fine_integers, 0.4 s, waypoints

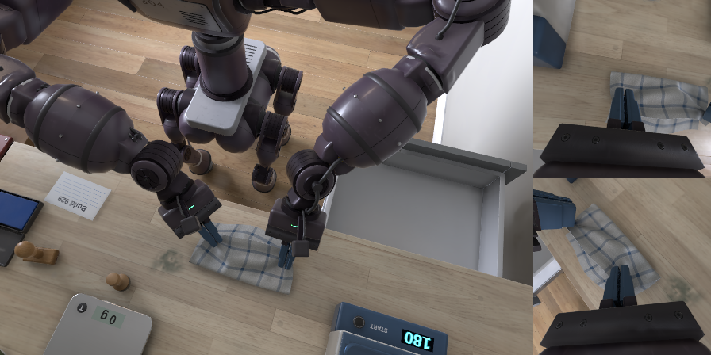R 674 250 966, 35 58 -74, 85 -53 -1, 2. L 672 398 964, 67 -2 -74, -2 -100 1, 2. Camera 813 417 1625, -40 -14 -91, -29 96 -2
67390,25003,96607,-23064,-12737,-8883,167,67162,39769,96380,29146,-216,11191,191

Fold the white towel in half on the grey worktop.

66452,24965,93126,-23235,-12596,-8800,1567,66182,39827,92997,29187,-369,11134,1591
